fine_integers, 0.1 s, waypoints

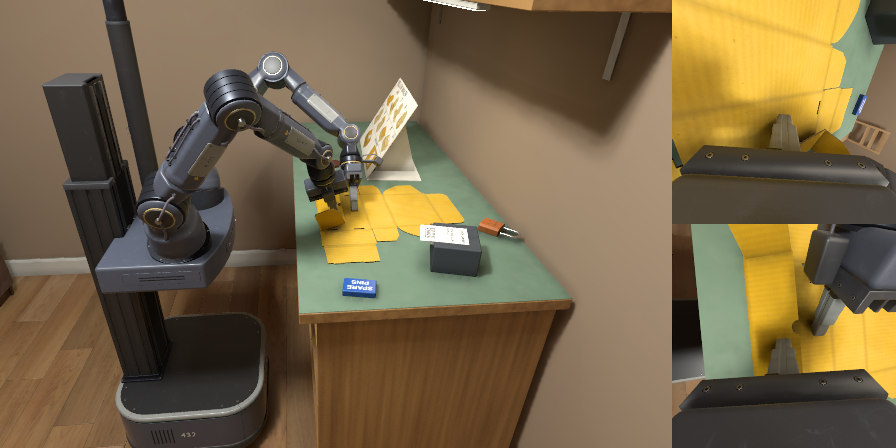R 476 -31 34, 25 38 -89, 96 0 27, 0. L 543 -5 16, 1 -65 -76, -1 -76 65, 0. Base. Camera 356 -1161 626, 10 86 -50, 99 -10 2
47614,-3085,3401,-20464,-21594,-7058,0,54280,-544,1625,24324,-74,148,0,0,0,0

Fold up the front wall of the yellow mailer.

47418,-3159,2644,-20541,-21505,-6882,0,53970,-585,880,24516,-62,-16,0,-3,18,1
